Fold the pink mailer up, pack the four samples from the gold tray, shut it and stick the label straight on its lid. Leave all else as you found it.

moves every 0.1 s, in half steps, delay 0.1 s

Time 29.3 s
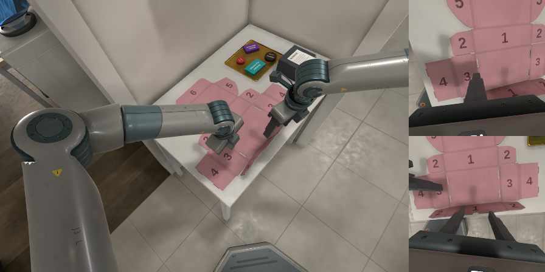C561 R546664343491599507584503555072e628572311 L507678332514598517565478572000e427574289

R436524572479500481500 L483504392525492512500
R444534561479500481500 L504504403524494511500e517524512
R450542549479500484500 L529506415518494508500e547532527
R459554538482500487500 L555510427515494508500e578540542
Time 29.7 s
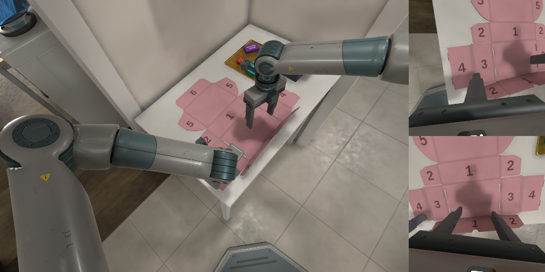C561 R534668356504600493584501554088e601578317 L503678313507594534564470571000e424575288

R471570527488500490503 L579512453513496505500e606544546
R483582516493500493500 L598516482510496505500e619542547
R494572505 L589514518506498503500e597530533
R500550503 L565508540e565512519
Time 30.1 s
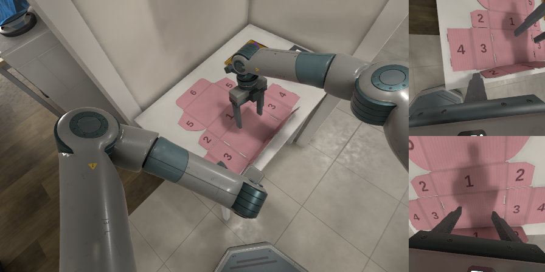C561 R528680362511598482584501554091e579591316 L516681303503591542563466570000e442583296

R504534499 L530506538e522504506
R500522497 L499502525500502494500e480502494
L465502522499508479500e399506469
R500516497 L443500527500510465500e342512443
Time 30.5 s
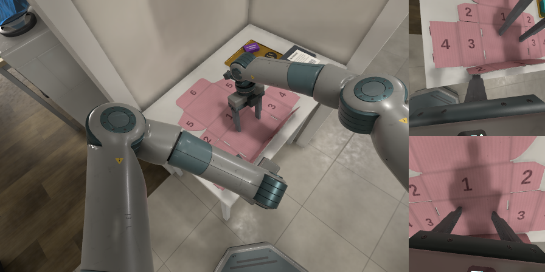C561 R528686363511598483584500554090e576595315 L524682309502590543563466570000e449584298

L441490539507508469500
L455482551513502482500
L482476566514498492500
L506474574511498495500
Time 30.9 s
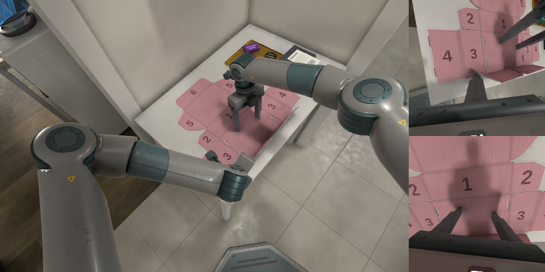C561 R527686363511598483584500554090e576596315 L515681316519587545559453565000e426585289

L522478570509500492500e504492504
L531486559506502489500
L541496547505504487500
L548504537505504487500
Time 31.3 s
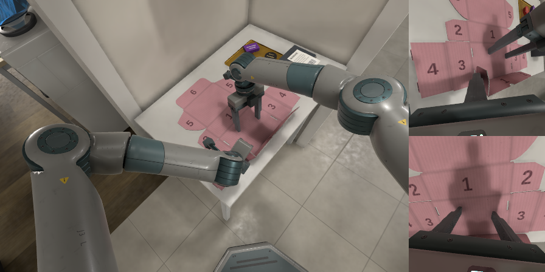C561 R527686363511598483584500554090e576596315 L516678327522584550557448563000e426584289

L554510526505504490500
L553512516503504492500
L538510505
L511502500e506500503
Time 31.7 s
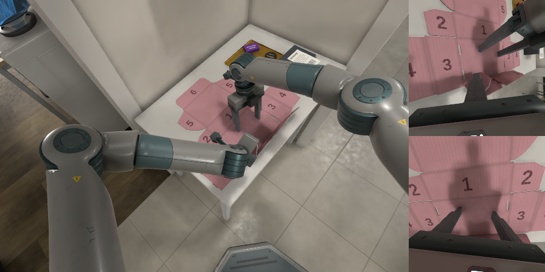C561 R527686363511598483584500554090e575596315 L526679333529581551555442560000e430589291

L475492494496500504500
L444484481493500507500
L432486463
L431490447490498501500
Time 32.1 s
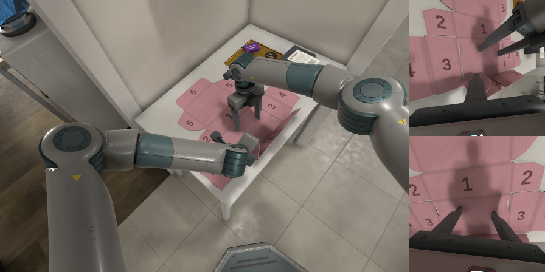C561 R527686363511598483584500554090e575596315 L523678333529582549556444561000e428586290

L424486448473484498500e447452467
L416474461453470497516e457420469
R503504497 L415470489444452493500e470420474
R501490499 L422474519445440491536
